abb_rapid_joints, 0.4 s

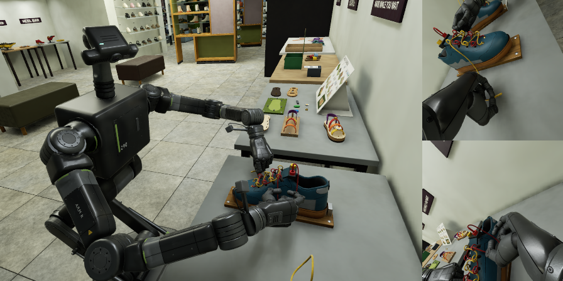R joints 53 27 -30 78 94 -41 34, 657 -81 137, 1 98 -18, 100 -1 0, 4, tips 17 33 106, 18 61 108, 7 43 74, -10 41 66, -22 39 60. L joints 66 44 -56 95 80 -66 -22, 545 159 13, 3 1 -100, -48 88 -1, 0, tips 17 -39 106, 20 -52 108, 7 -44 64, -10 -41 57, -21 -40 52. Torso joints 203. Base. Camera 668 -660 607, -31 82 -47, 94 32 -6
T_ROB_R: MoveAbsJ [52.7,27.3,-29.7,77.6,94.5,-40.8,33.6], vmax, fine, tool0;
T_ROB_R: g_MoveTo 4.3;
T_ROB_R: Set_thumb [17.4,32.9,106.3];
T_ROB_R: Set_index [18.1,61.3,107.8];
T_ROB_R: Set_middle [6.6,43.1,74.2];
T_ROB_R: Set_ring [-9.7,40.7,65.8];
T_ROB_R: Set_little [-21.6,39.3,59.5];
T_ROB_L: MoveAbsJ [65.6,44.1,-55.7,94.7,79.6,-65.7,-21.9], vmax, fine, tool0;
T_ROB_L: g_MoveTo 0.0;
T_ROB_L: Set_thumb [17.1,-39.1,105.6];
T_ROB_L: Set_index [19.7,-51.8,107.7];
T_ROB_L: Set_middle [6.7,-44.1,63.6];
T_ROB_L: Set_ring [-10.1,-41.1,57.3];
T_ROB_L: Set_little [-21.3,-40.1,52.4];
Set_torso [203.0];
Set_base [0.0,0.0,0.0];

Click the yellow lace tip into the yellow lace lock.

T_ROB_R: g_MoveTo 4.2;
T_ROB_R: Set_thumb [17.3,33.1,106.3];
T_ROB_R: Set_index [17.9,61.5,108.0];
T_ROB_R: Set_middle [6.5,43.2,73.5];
T_ROB_R: Set_ring [-9.7,40.7,65.9];
T_ROB_R: Set_little [-21.5,39.3,59.5];
T_ROB_L: MoveAbsJ [70.4,43.0,-52.9,96.3,75.5,-61.5,-32.2], vmax, fine, tool0;
T_ROB_L: Set_thumb [19.0,-50.2,99.7];
T_ROB_L: Set_index [21.0,-42.5,101.6];
T_ROB_L: Set_middle [6.7,-44.7,62.3];
T_ROB_L: Set_ring [-10.4,-42.6,55.8];
T_ROB_L: Set_little [-21.6,-41.7,50.8];
Set_base [0.0,-0.1,0.0];
